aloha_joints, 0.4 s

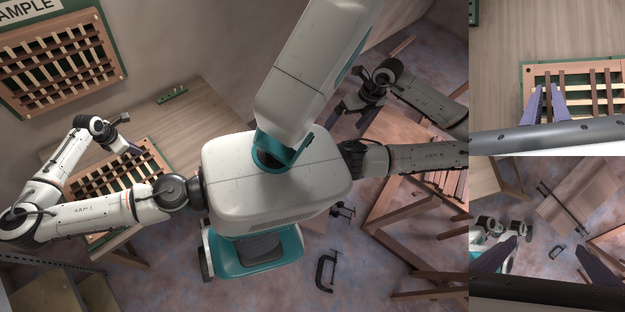R joints 46 117 -22 138 -58 94 -146, 225 -370 1039, 0 0 -100, 0 -100 0, 128. L joints 95 94 -103 117 98 -67 -40, 374 377 875, 17 -29 -94, -87 -49 -1, 18. Torso joints 339. Base. Camera -162 194 1729, 45 -19 -87, -24 -97 9
[1.654, 1.639, -1.802, 2.043, 1.713, -1.169, -0.702, 0.14, 0.810, 2.036, -0.383, 2.413, -1.007, 1.633, -2.552, 1.00, 0.339, 0.000, 0.000, 0.000]

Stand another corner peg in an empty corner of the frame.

[1.683, 1.332, -1.842, 1.905, 1.649, -1.080, -0.339, 0.14, 0.808, 2.040, -0.381, 2.411, -1.004, 1.632, -2.555, 1.00, 0.338, 0.000, 0.000, 0.000]
